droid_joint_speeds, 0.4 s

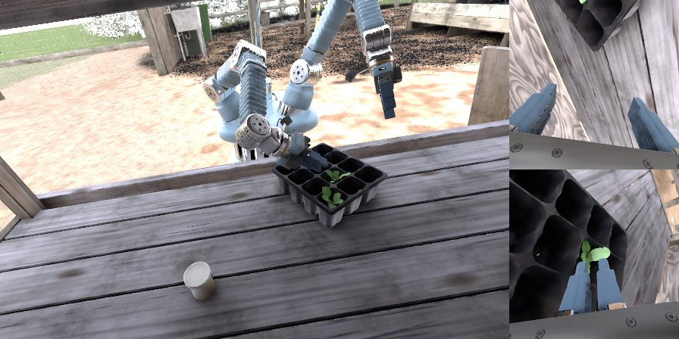R joints -37 70 -56 67 89 81 -6, 645 78 517, 1 80 -60, 34 56 76, 14. L joints 34 6 27 118 -40 13 79, 565 308 613, 70 -5 -72, -61 49 -62, 94. Torso joints 170. Camera 1190 -121 931, -81 2 -59, 11 99 -12

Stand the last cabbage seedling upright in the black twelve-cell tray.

[-0.07, -0.11, -0.10, 0.02, -0.03, 0.08, 0.09, 0.70, 0.00, 0.00, -0.01, 0.00, -0.01, 0.00, 0.01, 0.00, 0.002]
